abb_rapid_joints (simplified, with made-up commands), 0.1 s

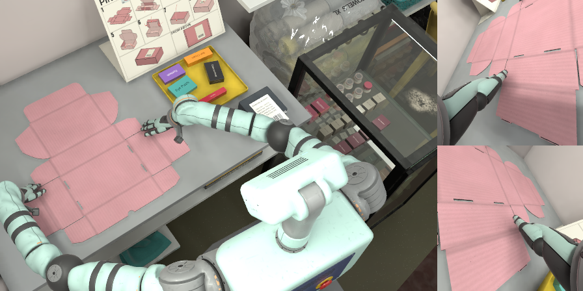R joints 64 12 -51 52 68 -70 29, 580 10 858, -14 -10 -99, 80 58 -17, 22, tips 46 87 62, 22 119 83, 6 124 90. L joints 45 54 -29 47 101 -81 -21, 542 478 869, -23 15 -96, -81 51 28, 22, tips 47 -87 63, 23 -121 81, 8 -122 92. Torso joints 301. Base. Camera -183 380 2340, 39 -30 -87, -50 -86 7
T_ROB_R: MoveAbsJ [63.7,11.5,-51.3,51.8,67.7,-70.0,29.4], v10, fine, tool0;
T_ROB_R: g_MoveTo 21.7;
T_ROB_R: Set_thumb [46.5,87.4,62.3];
T_ROB_R: Set_index [22.4,119.0,83.5];
T_ROB_R: Set_middle [5.9,124.3,89.8];
T_ROB_L: MoveAbsJ [45.4,53.8,-29.0,46.6,100.8,-80.8,-21.2], v10, fine, tool0;
T_ROB_L: g_MoveTo 21.9;
T_ROB_L: Set_thumb [46.6,-86.8,62.9];
T_ROB_L: Set_index [22.8,-120.5,81.3];
T_ROB_L: Set_middle [7.9,-122.0,91.7];
Set_torso [300.7];
Set_base [0.0,0.0,0.0];

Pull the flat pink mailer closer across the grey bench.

T_ROB_R: MoveAbsJ [64.4,10.5,-51.2,49.3,68.8,-70.3,27.9], v100, fine, tool0;
T_ROB_R: g_MoveTo 22.1;
T_ROB_R: Set_thumb [47.0,87.7,62.7];
T_ROB_R: Set_index [23.0,120.8,80.6];
T_ROB_R: Set_middle [5.9,126.3,88.8];
T_ROB_L: MoveAbsJ [46.8,52.7,-29.8,44.2,100.3,-81.8,-21.5], v100, fine, tool0;
T_ROB_L: g_MoveTo 23.1;
T_ROB_L: Set_thumb [46.5,-86.8,62.9];
T_ROB_L: Set_middle [7.9,-125.0,88.7];
Set_base [-0.2,0.0,0.0];
